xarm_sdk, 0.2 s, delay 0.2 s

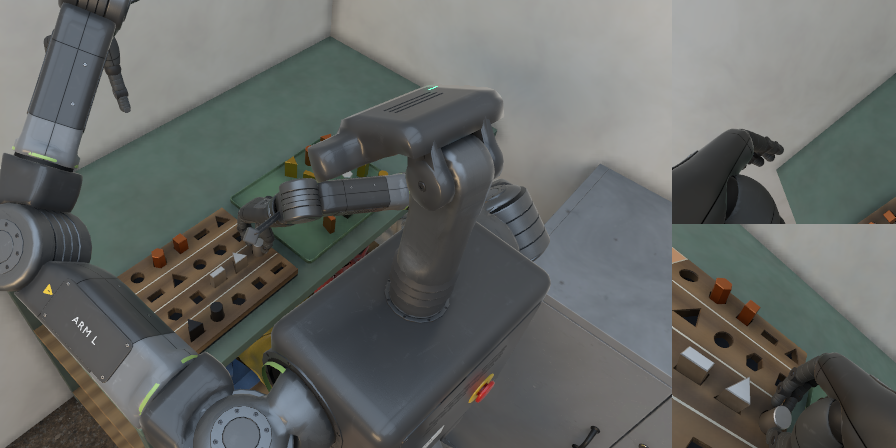R 442 -126 55, 0 0 -100, 100 7 0, 21, tips 14 28 124, 24 62 125, 7 64 125, -10 43 56, -22 42 51. L 565 50 454, 0 0 -100, -100 0 0, 96, tips 15 12 123, 21 -106 124, 4 -106 125, -13 -107 122, -28 -104 102. Base. Camera -172 323 992, 44 -49 -75, -69 -72 7
right.set_servo_cartesian([442.1, -125.6, 54.6, 179.9, 0.1, 94.2])
right.set_gripper_position(184)
right.move_thumb(14.0, 27.6, 124.3)
right.move_index(24.0, 62.3, 125.1)
right.move_middle(7.0, 64.5, 125.5)
right.move_ring(-10.1, 43.1, 55.8)
right.move_little(-21.8, 41.9, 51.1)
left.set_servo_cartesian([565.4, 50.0, 454.1, 180.0, 0.0, -90.0])
left.set_gripper_position(850)
left.move_thumb(15.1, 12.0, 123.1)
left.move_index(21.1, -105.7, 124.2)
left.move_middle(4.0, -106.2, 125.3)
left.move_ring(-12.5, -106.9, 121.5)
left.move_little(-28.1, -104.4, 102.2)
base.move(0.0, 0.0, 0.0)

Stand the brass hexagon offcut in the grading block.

right.set_servo_cartesian([442.9, -132.0, 78.1, 180.0, 0.1, 92.4])
right.set_gripper_position(348)
right.move_thumb(15.0, 19.5, 124.3)
right.move_index(24.0, 73.6, 125.1)
right.move_middle(7.0, 73.5, 125.5)
right.move_ring(-10.0, 41.3, 61.3)
right.move_little(-21.7, 40.1, 55.8)
left.set_servo_cartesian([565.3, 50.1, 454.2, 180.0, 0.0, -90.0])
base.move(-0.1, -0.1, 0.0)
